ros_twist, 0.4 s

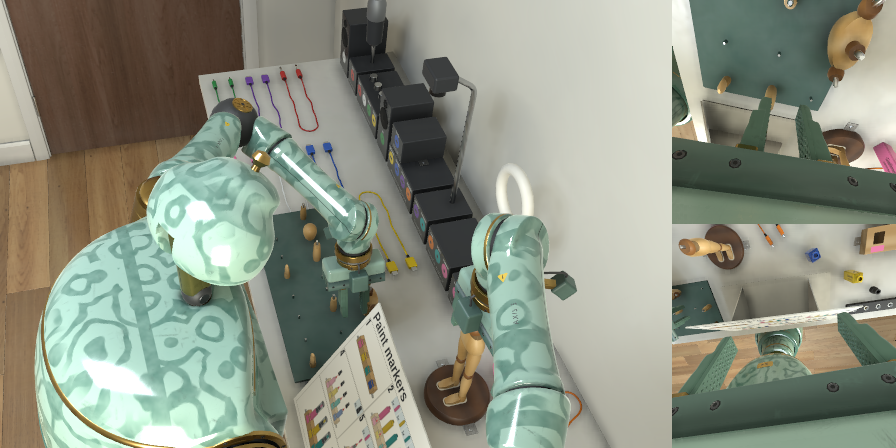R 411 -131 455, 0 0 -100, 0 -100 0, 110. L 385 229 114, -1 -19 -98, 100 -8 0, 28. Base. Camera 1 -618 1322, 26 64 -72, 94 -33 4

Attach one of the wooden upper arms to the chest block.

right_twist: {linear: {x: 0.000, y: 0.000, z: 0.000}, angular: {x: 0.00, y: 0.00, z: 0.00}}
right_gripper: {position: 0.110}
left_twist: {linear: {x: -0.039, y: -0.049, z: -0.046}, angular: {x: -0.13, y: 0.01, z: 0.00}}
left_gripper: {position: 0.028}
cmd_vel: {linear: {x: 0.000, y: 0.000}, angular: {z: 0.000}}
